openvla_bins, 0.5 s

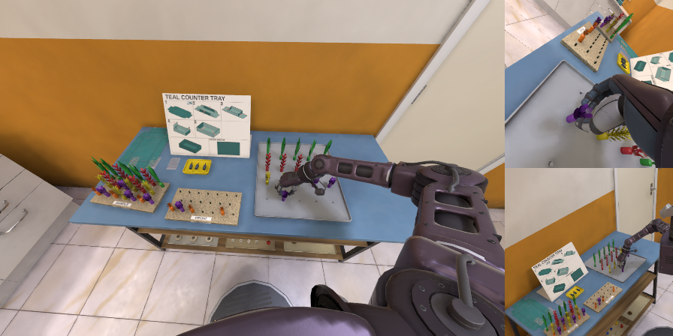R 134 101 677, 0 64 77, -99 -11 10, 21, tips 13 23 105, 20 56 105, 5 57 105, -8 34 55, -18 33 50. Base. Head -12 50. Camera 646, 0 -64 -77

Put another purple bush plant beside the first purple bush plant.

128 129 128 128 128 128 0 128 132 127 128 125 128 128 126 127 128 128 128 128 128 128 128 128 128 128 128
